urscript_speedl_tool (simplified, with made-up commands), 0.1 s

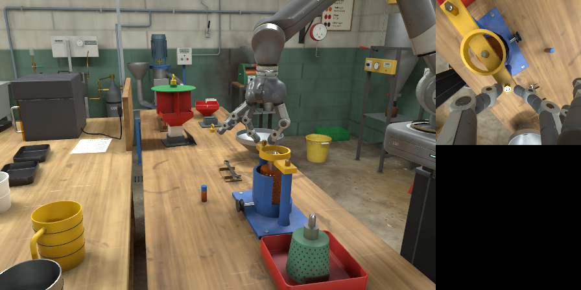R 137 282 968, 0 100 0, -92 0 38, 22, tips 0 -24 176, 30 124 157, 0 21 178, -30 122 160. Camera 486, 0 30 95, 100 0 0

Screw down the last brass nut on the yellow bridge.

speedl(in_tool([0.003, 0.003, 0.000, -0.01, 0.00, -1.97]), a=5)
rq_move(218)
set_thumb([0.000, 0.000, 0.000])
set_index([0.000, 0.000, 0.000])
set_middle([0.000, 0.000, 0.000])
set_ring([0.000, 0.000, 0.000])
